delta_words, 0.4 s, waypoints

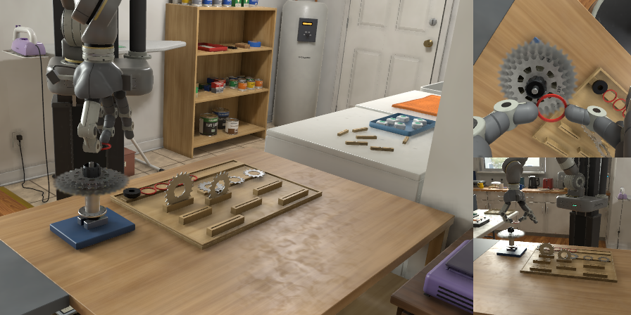R -257 344 1023, 0 100 0, 9 0 100, 32, tips 0 -29 158, 30 109 170, 0 26 160, -30 104 172. Base. Camera 529, 2 32 95, 100 -7 0

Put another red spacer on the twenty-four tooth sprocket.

R left 14 down 22 near 24 cw 3 close 15t500504499i500504497m500496498r500500500 B500500500
